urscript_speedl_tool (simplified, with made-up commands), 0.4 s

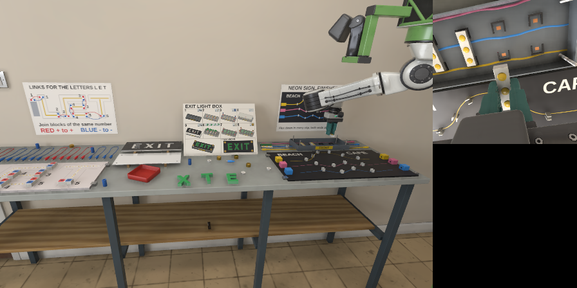R 690 428 1334, 0 100 -1, 99 0 11, 17. Base. Camera 537, 1 36 93, 100 -2 0

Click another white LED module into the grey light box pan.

speedl(in_tool([0.098, 0.004, 0.073, 0.00, 0.00, 0.00]), a=5)
rq_move(255)
set_base([0.000, 0.000, 0.000])
